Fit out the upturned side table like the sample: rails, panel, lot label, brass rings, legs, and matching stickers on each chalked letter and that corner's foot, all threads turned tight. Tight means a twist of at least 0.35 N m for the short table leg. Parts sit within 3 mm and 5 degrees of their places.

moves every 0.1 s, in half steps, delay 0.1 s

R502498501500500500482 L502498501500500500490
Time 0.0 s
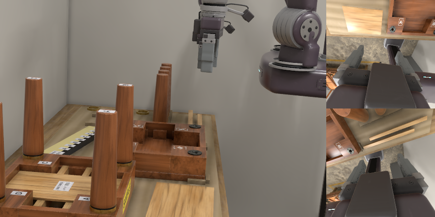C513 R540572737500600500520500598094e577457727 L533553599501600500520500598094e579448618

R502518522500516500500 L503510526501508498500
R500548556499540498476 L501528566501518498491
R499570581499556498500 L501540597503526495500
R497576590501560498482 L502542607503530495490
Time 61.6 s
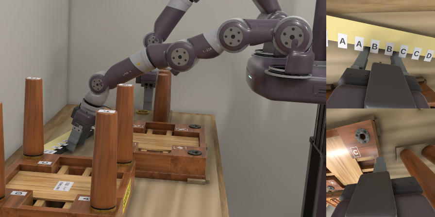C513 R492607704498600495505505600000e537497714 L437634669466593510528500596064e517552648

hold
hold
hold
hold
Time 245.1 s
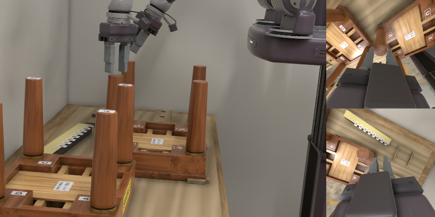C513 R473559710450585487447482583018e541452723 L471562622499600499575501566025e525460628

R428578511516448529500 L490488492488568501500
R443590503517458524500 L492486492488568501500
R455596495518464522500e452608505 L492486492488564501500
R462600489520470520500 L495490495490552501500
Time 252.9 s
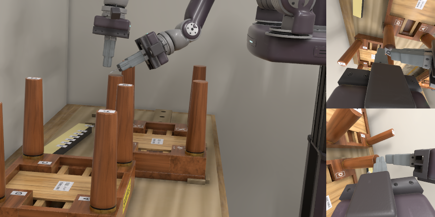C513 R473559620421544457450413503000e550482679 L465560622493599487600507494000e524460632

hold
hold
hold
hold
hold
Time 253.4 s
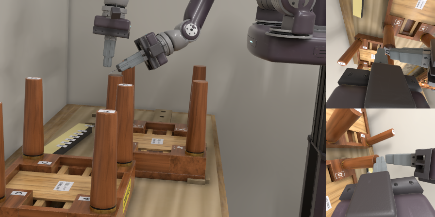C513 R473560620421544457450413503000e550482679 L465560622493599487600507494000e524460632

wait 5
R503500503 L511506493
R505502503 L519514487502500499500
R505502503 L517516487
R502502501 L511512493
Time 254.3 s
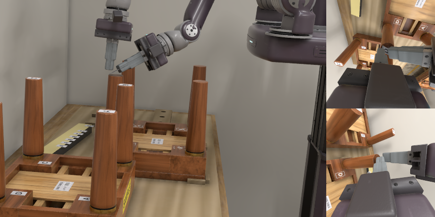C513 R473560620421544457450413503000e550483679 L467562620493599488600506494000e524460631

L506510498
R501498504500500500510 L504510501
R501496504500500500507 L504510501
hold
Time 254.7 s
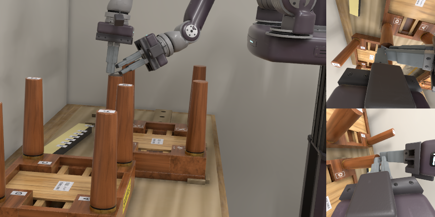C513 R473560620421544457450413503010e550483679 L467564619493599489600507494000e524461630

hold
hold
R507496502 L502508501
R513496501
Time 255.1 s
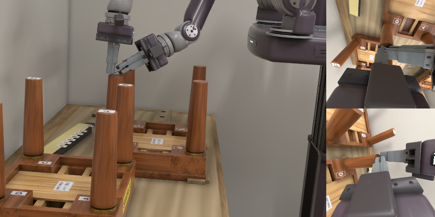C513 R473561620421544457450414503004e550483679 L467564619493599489600507494000e524461630

R519496501
R525494502 L502508501
R525492502 L502510501
R525494508499502498504 L501506502
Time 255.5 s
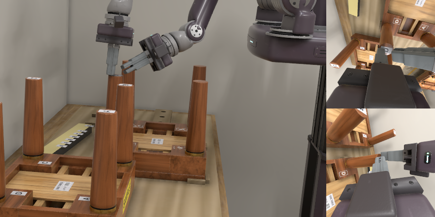C513 R477560620421544457450413503004e551482678 L467565619493599489600506494000e524461630

R518510543502506491500
R512526584506510484503
R510536607509510481500 L501500502
R512536608509510481503 L501492502
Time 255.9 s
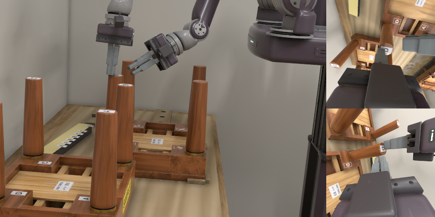C513 R481563631423551461444417504007e552478681 L467565619493599489600506494000e523462630

R516536607507510481500 L496480507
R522536608507510481500 L490472517498504501510
R525536609506510484500 L485472537493530496500
R524536607507508486500 L483480554487556491508
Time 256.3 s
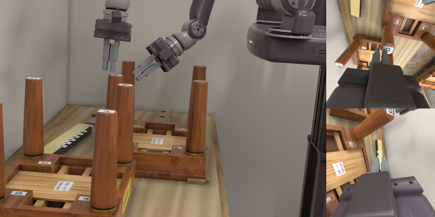C513 R484571653428562469434425503010e550474690 L465561621493599488599506491010e524460631

R522538608507508488500 L482498565487570489500
R520540606506510490503 L485520568488574487509
R517540603504510493500 L493544560488574485500
R517542601503508495500 L503562551488574485500
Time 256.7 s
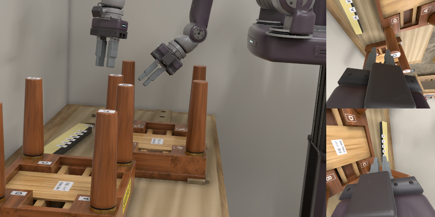C513 R488579675432569476428431505013e547473698 L462563634495598482583494444026e522464639

R514544600503508497500 L512578538490574484500
R509548597502508499500 L520590528490572484500
R494550595501508502500 L523598523490572484500
R480554588501508502500 L523600523492572486500
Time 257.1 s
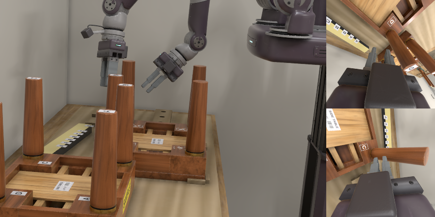C513 R489589695432570480427432508013e541479709 L464580641496597476541480411026e518475646

R460556577499506504500 L519598526492570486500
R442556561499504504500 L516594529493568487500
R425554545501504502500 L511576526494554491500
R415550529502504501500 L508552521496538493500
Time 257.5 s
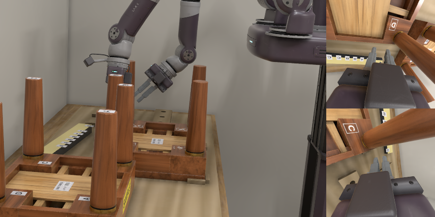C513 R479601710430569482429430511013e534492721 L467600647493596473491472404026e514489652

R409548516504504501500 L505524511499520496500
R407546508506506500500
R408550504510512499500 L502498499
R415550500511516503500 L502498499
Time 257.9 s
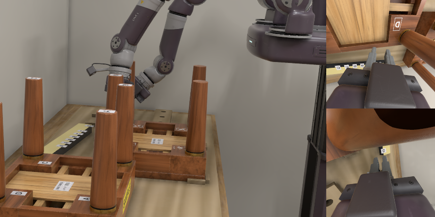C513 R460612714429569487429430511013e528506724 L468605649492596472479471407026e514495654

R439542498510516506500
R468530496508514506500
R488518495
R498510494502504501500
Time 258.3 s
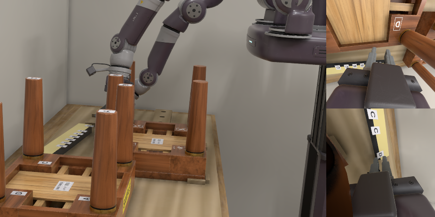C513 R449621715427568499433427514013e527521720 L468606649492596473479472406026e514495654

R501506498
hold
R499500498
hold
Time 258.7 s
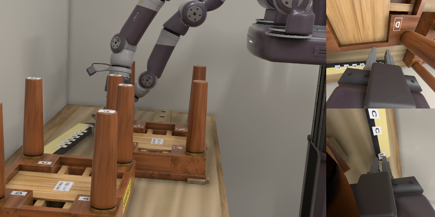C513 R448623714426568500433427514013e527524719 L468605649492596473479472406026e514495654

R502500499
hold
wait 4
L501498498
R504498499
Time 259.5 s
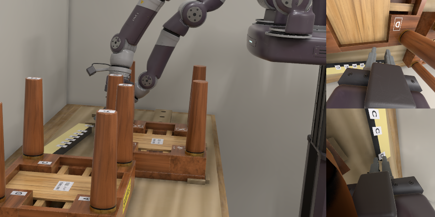C513 R448623714426568500433427514013e527525719 L468605649492596473479472406026e514495654

hold
hold
R502496499
hold
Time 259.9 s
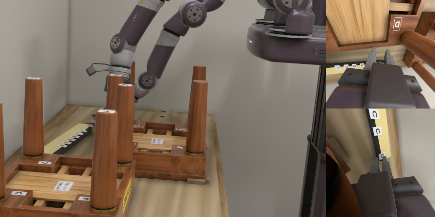C513 R448623714426568500433427514013e527525719 L468605649492596473479472406026e514495654

hold
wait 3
R495508503
R487516507499500502500
R486518508
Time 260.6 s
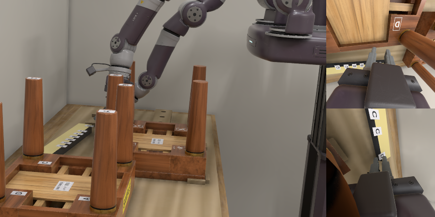C513 R448624714426568500433427514013e527526719 L468605649492596473479472406026e514495654

R487514506
R490508503
R494504500
R496498499
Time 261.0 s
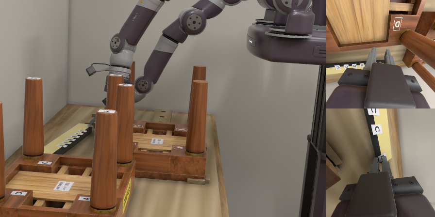C513 R445627715426567500434427514013e527532721 L468606649492596473479472406026e514495654

R496492501
R496482501
R494476502
R496480501
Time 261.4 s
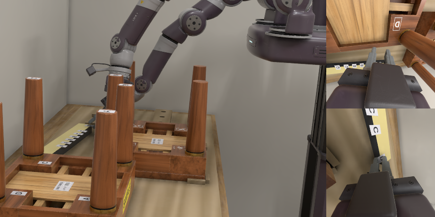C513 R443626715426567500434426514013e527531721 L468605649492596473479472406026e514495654

R496484501
hold
hold
hold
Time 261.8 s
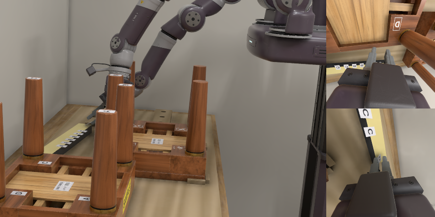C513 R442623715426567500434426514013e526529721 L468605649492596473479472406026e514495654

R502496501500500500487
hold
hold
hold
